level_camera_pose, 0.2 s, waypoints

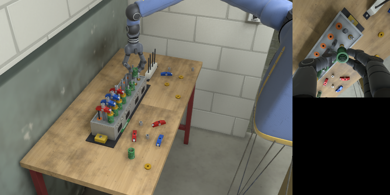R -66 955 1579, 2 100 -2, 95 -1 32, 25, tips 0 -23 176, 15 24 178, -15 24 178. Base. Camera 1162, 0 60 80, 100 0 0
R483739645502600498595499532025t500500500i500500500m500500500 B500500500

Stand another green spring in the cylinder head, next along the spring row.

R483743645502600499595499532010t500509497i500493498m500493498
